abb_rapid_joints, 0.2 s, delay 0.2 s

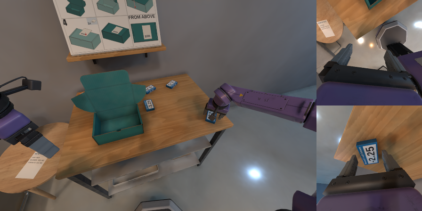R joints 125 60 45 105 63 78 -130, 548 -352 33, 27 -15 -95, 50 87 0, 72. L joints 164 80 57 129 65 147 -36, 311 301 254, 1 0 -100, -49 -87 0, 94. Torso joints 534. Base. Head -5 45. Camera 131 -7 553, 70 -6 -71, -8 -100 0
T_ROB_R: MoveAbsJ [124.7,59.6,44.7,104.6,63.4,77.9,-129.7], vmax, fine, tool0;
T_ROB_R: g_MoveTo 72.0;
T_ROB_L: MoveAbsJ [163.5,79.9,56.7,129.1,65.4,147.0,-35.7], vmax, fine, tool0;
T_ROB_L: g_MoveTo 94.0;
Set_torso [534.5];
Set_base [0.0,0.0,0.0];
Set_head [-4.8,45.2];

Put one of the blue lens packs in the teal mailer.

T_ROB_R: MoveAbsJ [122.4,59.0,44.6,103.4,63.2,75.4,-128.6], vmax, fine, tool0;
Set_head [-4.6,45.2];
